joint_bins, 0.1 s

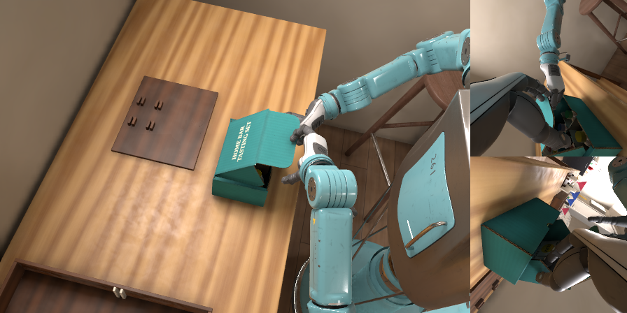R joints -4 47 -24 129 0 -18 -46, 456 -189 117, 97 -9 -24, 9 100 0, 8, tips 16 31 124, 20 47 124, 4 60 124. L joints 52 19 -57 121 53 -68 -27, 394 -66 179, 40 -23 -89, 17 97 -17, 81, tips 15 1 124, 21 -94 125, 3 -95 125. Torso joints 326. Base. Camera 506 438 997, 1 -51 -86, -99 -15 7

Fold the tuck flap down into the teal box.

117 130 134 136 126 128 130 32 128 124 128 128 131 128 128 131 128 128 128 128 128 128 128 128 212 128 128 128 128 128 128 128 128 128 128 128 128 128
